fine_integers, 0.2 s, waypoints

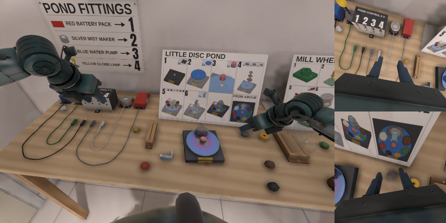R 534 -264 48, 44 22 -87, 44 -90 0, 46. L 472 297 180, 50 0 -87, 1 -100 0, 40. Base. Camera 113 10 467, 75 9 -66, 12 -99 0
53448,-26352,4794,-28574,-6630,-7457,4605,47241,29699,17978,30357,163,8055,4027,0,0,0

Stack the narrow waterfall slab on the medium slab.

53646,-26328,2594,-29110,-5166,-7597,4605,47254,29637,17874,30381,164,8018,4027,39,55,0
